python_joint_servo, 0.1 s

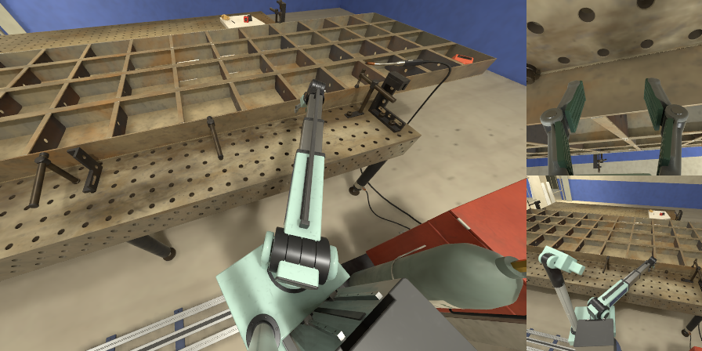R joints 46 92 160 160 14 -66 -24, 695 -603 169, 47 -18 -87, 42 91 4, 60. Torso joints 663. Base. Camera 16 130 823, 49 -32 -81, -55 -84 0
arm.servo_j([0.807, 1.613, 0.160, 0.160, 0.237, -1.144, -0.415])
arm.gripper.move(0.060)
torso.move(0.663)
base.move(0.000, 0.000, 0.000)

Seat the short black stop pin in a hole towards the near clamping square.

arm.servo_j([0.868, 1.591, 0.187, 0.187, 0.268, -1.120, -0.492])
